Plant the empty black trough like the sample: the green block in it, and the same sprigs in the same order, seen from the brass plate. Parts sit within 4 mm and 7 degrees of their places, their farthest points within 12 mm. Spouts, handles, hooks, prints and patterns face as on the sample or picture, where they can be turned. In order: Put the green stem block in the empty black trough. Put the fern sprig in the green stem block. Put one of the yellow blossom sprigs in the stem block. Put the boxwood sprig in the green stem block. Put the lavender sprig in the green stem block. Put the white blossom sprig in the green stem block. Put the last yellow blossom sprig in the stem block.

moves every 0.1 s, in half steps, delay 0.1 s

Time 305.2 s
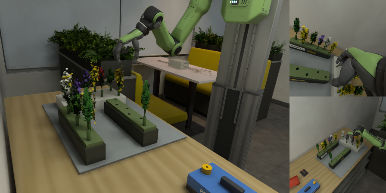C519 R481542489495600499402495480054t515512624i524581625m507581625r490540566e539530551

R473504570502536502500
R473504566502536502500
R476506563500536502500
R477506557500536500500
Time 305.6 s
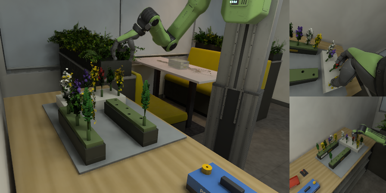C519 R476543504493600501400493506054t515512624i524581625m507581625r490540566e535525563

R480506553502536500500
R481506549502534500500
R482506543502532500500
R486508534500524500500
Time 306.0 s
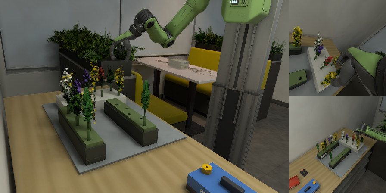C519 R472544515494600503405493532054t515512624i524581625m507581625r490540566e532521569

R492508523500516500500
R498506512
R499502504
hold
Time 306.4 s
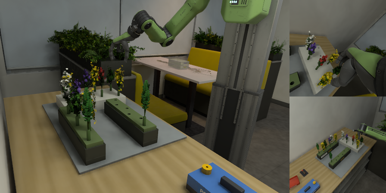C519 R470546519494600503409493541054t515512624i524581625m507581625r490540566e530520570

R500500500500500500500
R500502500
R502514500500496500500
R504528501500492500500
R504544503500486500500
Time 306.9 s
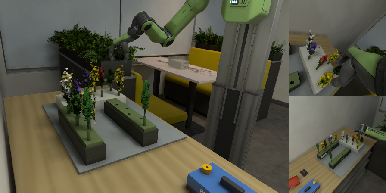C519 R470548519494600503408493539054t515512624i524581625m507581625r490540566e531520571

R502556500500480502500
R500558500498476502500
R500552500500478500500t500504500i500496500m500496500
R502540498500484500500t500503500i500499500m500499500r500500499
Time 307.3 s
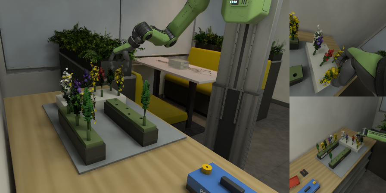C519 R470559520493600502404493525054t515512624i524581625m507581625r490540566e536521576

R502528498500488500500t500503500i500497500m500498500r500501500
R500514500i500499500
R500504500r500500499
Rt500502500i500499500r500499500
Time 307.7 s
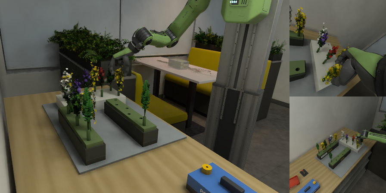C519 R470564520493600501402493518048t515515624i524578625m507578625r490540565e538522578

Rr500500499
Rt500505500i500495500m500495500r500500501
Ri500495500
Rt500504500i500495500m500496500
Rt500499500i499500500m500496500
Rm500495500
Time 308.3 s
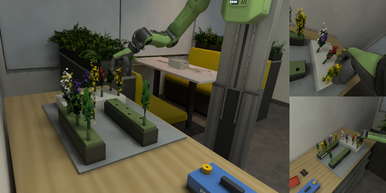C519 R471564520493600501402493518040t515519625i524574626m507574625r490540566e538522578

Rt500501500i500499500m500501500
Rt500504500i500498500m500501500r500500499
Rr500500498
Ri500498500
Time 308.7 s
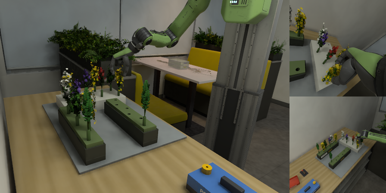C519 R471564520493600501402493518040t515518625i524574626m507573625r490540566e538522578

Rm500499500
hold
hold
R500486500500506500500
R500472500500512500500
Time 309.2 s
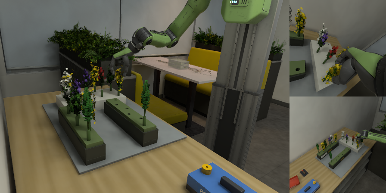C519 R471564520493600502402493519039t515519625i524573626m507573625r490540564e538522578

R500458498500516500500
R500448498500520500500
R501438496500522500500
R504432491500518500500
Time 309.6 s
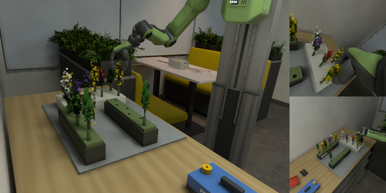C519 R470554519493600502405493532039t515519625i524573626m507573625r490540564e535521575

R511434474500500500500
R517442454500482500500
R520458445500470500500
R521472443500464500500
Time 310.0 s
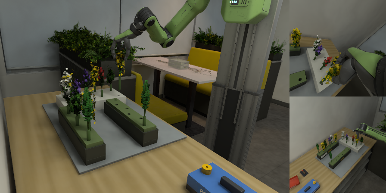C519 R473541513493600501404493528039t515520625i524573626m507573625r490540564e531521569

R521484443500462500500t501502500
R521490441500464500500
R523492439500464500500
R526494436500464500500
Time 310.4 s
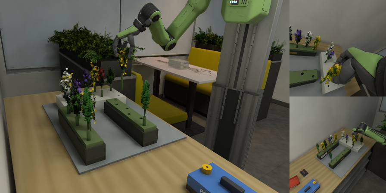C519 R477538500493600500400493501038t515520625i524573626m507573625r490540564e533524561

R527496432500464500500
R529494430500464500500
R532492429500464500500
R532490425500464500500
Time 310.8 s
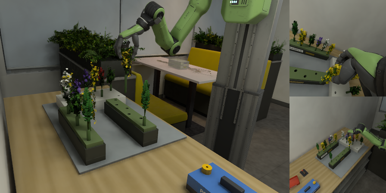C519 R483536486493600499404493474038t515520625i524573626m507573625r490540564e537529551

R535488423500464500500
R537486419498464500500
R538486417498464500500t500503499i500497499m500498499
R538488416500464500500
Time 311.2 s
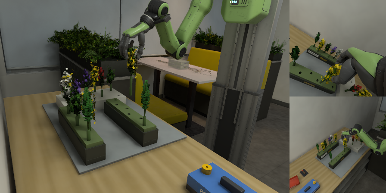C519 R490534469494600496414493450038t515520625i524573626m507573625r490540564e543532536

R538492414500464500500m500499500
R541498412500466500500
R537506419498470500500
R531514432498476500500
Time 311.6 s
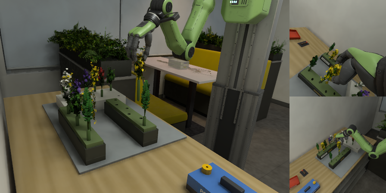C519 R497533451495600495430493429037t515520624i524572625m507572625r490540564e549531519

R518518459500484500500
R507516483
R503510496
hold
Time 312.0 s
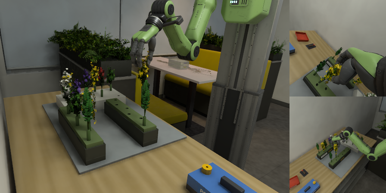C519 R500536443496600495437493423037t515520624i524572625m507572625r490540564e554530513

hold
hold
hold
hold
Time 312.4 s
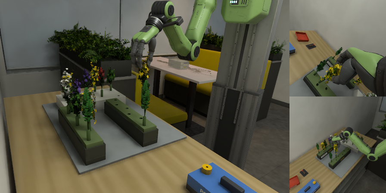C519 R501536443496600495437493423037t515520624i524572625m507572625r490540564e554530513

hold
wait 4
R500510500502498502500
R498520500502496502500
R502532498503494505500
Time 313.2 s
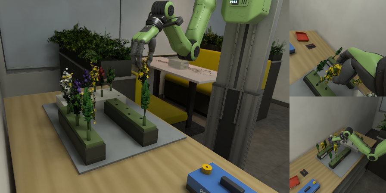C519 R500537443495600495437493422037t515521624i524572625m507572625r490540564e554531513

R505538497503492505500
R504536499
R502530498500498502500
R502524500
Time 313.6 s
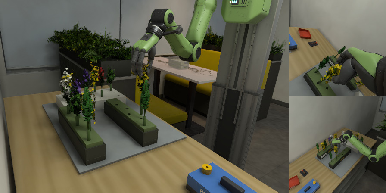C519 R501544443493600496441493419037t515521624i524572625m507572625r490540564e557532515

R502516500
R500508500
hold
hold
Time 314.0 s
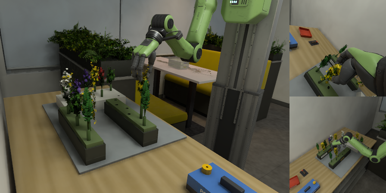C519 R501548443492600496442492419036t515521624i524572625m507572625r490540564e558533517

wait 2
R500506500t500507499i499496500m500497499
R500514500t501514497i499493499m499494498r500501498
R500530500t502520495i499489498m499491497r500500497
R500544500r500500497
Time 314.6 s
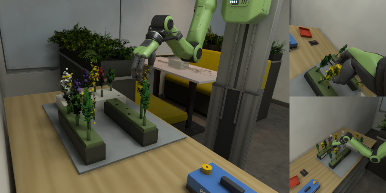C519 R501549443492600496441492419034t515522624i524571625m506571625r490540564e559533517

R500554500t502518496i499489498r500500497
R500554500m500492498r500500497
R500548502
R500538502r500501497
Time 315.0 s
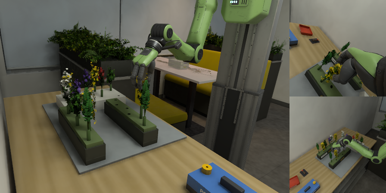C519 R501557443492600496441492419028t515526623i524569625m506569624r490541560e560534519

hold
R502512500
Rr500501499
R500512500
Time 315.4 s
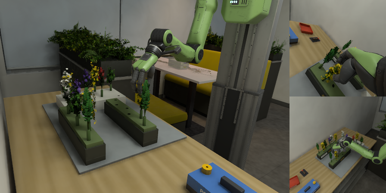C519 R501561443492600495441492419027t515526623i524568625m506568624r490542557e561535520

R500512502502500498500t501511498i499493499m500495499
R500506502t500504500i500498500m500498500
R500500500t500499500i500501500m500501500r500499501
Rt500498500i500502500m500502500
R500500500t500497500i500503500m500503500
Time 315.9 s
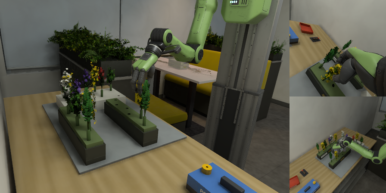C519 R501560443493600496441493419030t514524624i524570625m506569624r490542557e561535520

R500490500t500497500i500504500m500504500
R500474500t501493500i500506500m500507500r500499504
R500454498i500505500m500505501r500499506
R500440500r500499506
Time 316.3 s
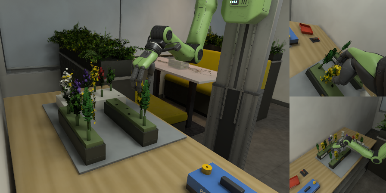C519 R501557443493600496441493419042t515519624i524576625m506576624r490541559e561535519

R500434500498504498500t500495501i500505500m500505501r500500505
R500434500497506495500m500504500
R500448500497506495500
R498466500498504498500t500499500r500500501
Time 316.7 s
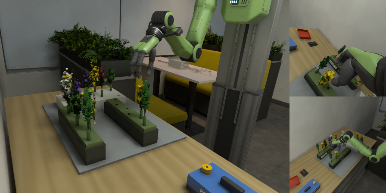C519 R501543443494600495439492421053t515513625i524581625m506581625r490540565e557533516

R498484500
R500496500500502498500
hold
R500500500500500500500
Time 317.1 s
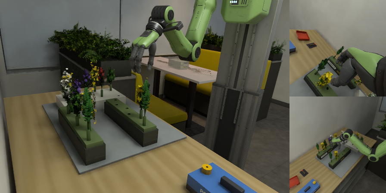C519 R501540443495600494438493422053t515513625i524581625m506581625r490540566e556532514

B500500499
B500500489
B500500471
R500500502 B500500455
R499500504 B500500449
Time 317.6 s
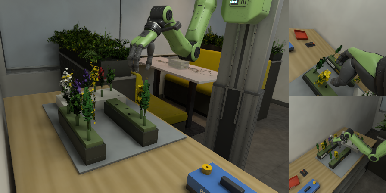C519 R498540447495600495435493424054t515513625i524581625m506581625r490540566e555532517

B500500455
B500500470
hold
R501500494
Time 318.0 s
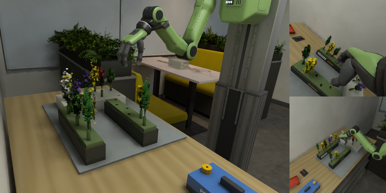C519 R488540465495600495426493434054t515513625i524581625m506581625r490540566e554532525

hold
hold
hold
hold
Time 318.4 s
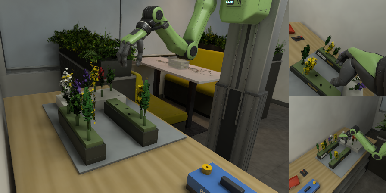C519 R488540464495600495426493433054t515513625i524581625m506581625r490540566e554532525

hold
hold
R494500513500506500500
R486500530500512500500
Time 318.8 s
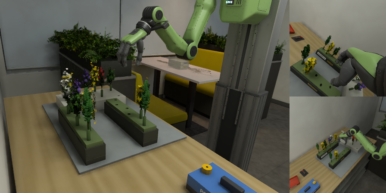C519 R488540464495600495426493433054t515513625i524581625m506581625r490540566e554532525

R478502553500520500500
R471502570500526500500
R467502581500532500500
R464502585500534498500
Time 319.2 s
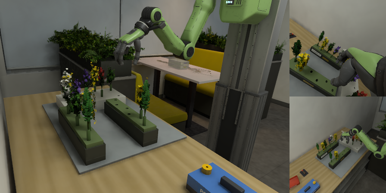C519 R484541474494600496417493444054t515513625i524581625m506581625r490540566e551533533

R464502583502534498500
R465502579502534498500
R466502575503536496500
R466502571503536496500
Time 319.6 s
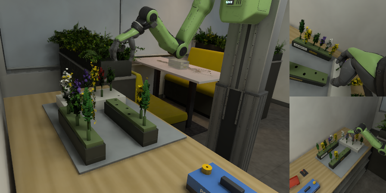C519 R477541492494600498406494467054t515513625i524581625m506581625r490540566e546532548

R469502568501534496500
R472502566501534496500
R472502564501534496500
R472502562500534498500
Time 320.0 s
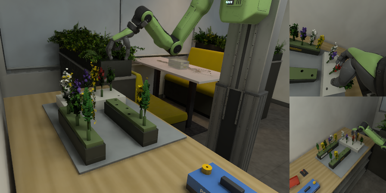C519 R471541506497600500400497492054t515513625i524581625m506581625r490540566e540529558

R475502560500536498500
R475502558500536498500
R475502556500534498500
R476502554500534498500
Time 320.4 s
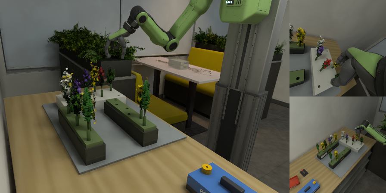C519 R465542519499600500402499519054t515513625i524581625m506581625r490540566e536525565

R478504555500534498500
R478506553500534500500
R478506553500534500500
R481508547500530500500
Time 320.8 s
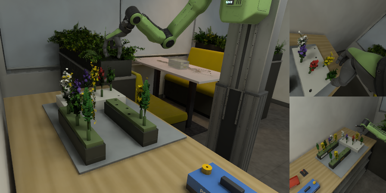C519 R461543530500600500410500543054t515513625i524581625m506581625r490540566e532522570

R485510536500522500500
R491510525502514500500
R495506513500508500500
R499502506
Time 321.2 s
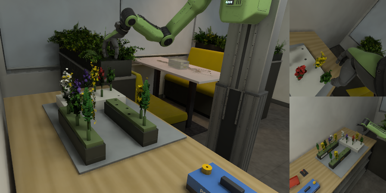C519 R457545538500600500419500558054t515513625i524581625m506581625r490540566e530519572

hold
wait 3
R502500498
hold
hold
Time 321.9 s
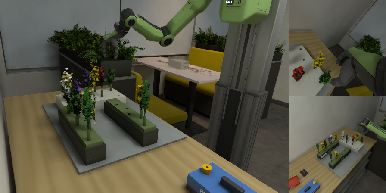C519 R457546539500600500420500559054t515513625i524581625m506581625r490540566e530519572

hold
R500514500500496500500
R500532500500494500500
R500550500500488498500
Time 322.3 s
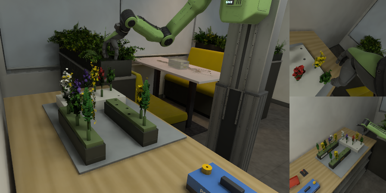C519 R457548539500600500419500558054t515513625i524581625m506581625r490540566e531520573

R500562500500484500500
R500570500500482500500
R500568500500480500500t500504500i500496500m500496500
R500554500500484500500t500502500i500499500m500499500r500500499
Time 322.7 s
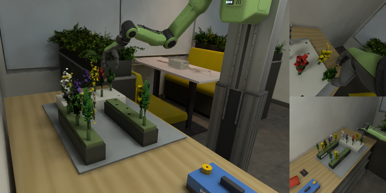C519 R457561539501600500412501548053t515513625i524581625m506581625r490540566e535522574

R502536500500490502500t500503500i500497500m500497500r499500500
R500518498500494502500i500499500m500499500r500500499
hold
R500500500500500500500t500502500i500499500m500499500r501500500
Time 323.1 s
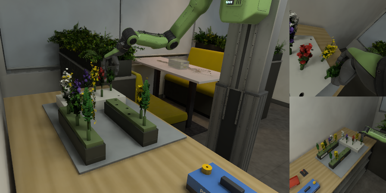C519 R457568539500600500409500541047t515516625i524578625m506578625r490540565e539524575

Rt500504500i500496500m500496500r500500501
Rt500505500i500495500m500495500
Rt500505500i500495500m500495500
Rt500499500i500495500m500495500
Rt500502500i500499500m500499500
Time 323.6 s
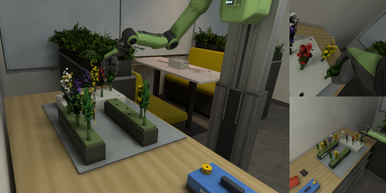C519 R457568539500600500409500542040t515519625i524574626m506573626r490540566e539524575

Rr500500499
Rr500500498
Rt500503499
hold
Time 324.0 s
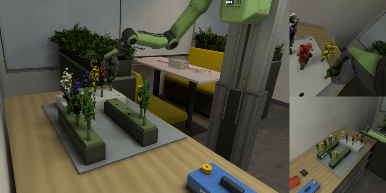C519 R457568539500600500409500542040t515519625i524574626m506573626r490540565e539524575

hold
R500482498500506500500t500501500
R500464498500510500500
R500446498500516500500
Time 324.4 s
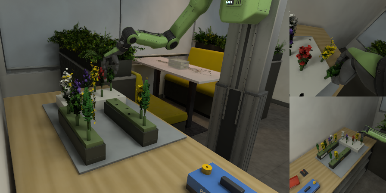C519 R457566539500600500410500544039t515519624i524574626m506574626r490540564e538524575

R503434496500518500500t500503500i500498500
R506424487
R513422474m500498500
R522438457500486500500m500498499
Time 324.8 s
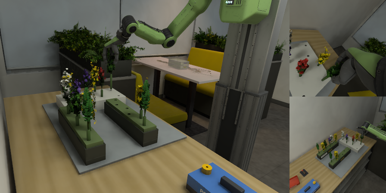C519 R458551537500600500414500552039t515520625i524573626m506573626r490540564e534522574

R529458442500470500500
R530476438500462498500
R526484438500462498500m500499500
R524490435500462500500
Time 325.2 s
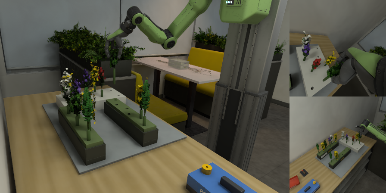C519 R463543527500600500407500536038t515520625i524573626m506573625r490540564e533523569

R525494433498462500500
R527496432498464500500
R527496432500464500500
R526494427500462500500
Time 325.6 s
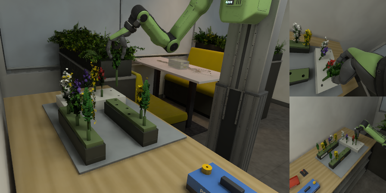C519 R469541512500600500400500506038t515520625i524573626m506573625r490540564e537527561

R526494424500462500500
R527492422498464500500
R527490420498464500500
R527488418500462500500
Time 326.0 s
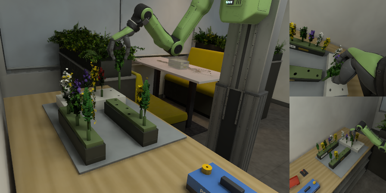C519 R474540496500600500402500478038t515520625i524573626m506573625r490540564e540529549

R528488414500462500500
R527486411498464500500
R527486407498464500500
R530490406500462500500
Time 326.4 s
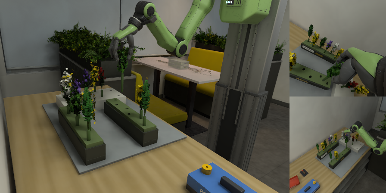C519 R479537478500600500412500452038t515520625i524573626m506573625r490540564e543529534

R530496406500464500500
R528506414500468500500
R524516427500474500500
R514522456498486500500
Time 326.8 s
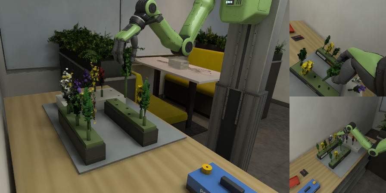C519 R485537459500600501427501431037t515520625i524573626m506573625r490540564e547526519

R508520481498494500500
hold
hold
R500500500
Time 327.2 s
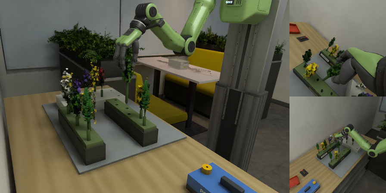C519 R486540455500600500430500428037t515520625i524573626m506573625r490540564e549526516

hold
hold
hold
R507504493498498500500
R515512484498496498500
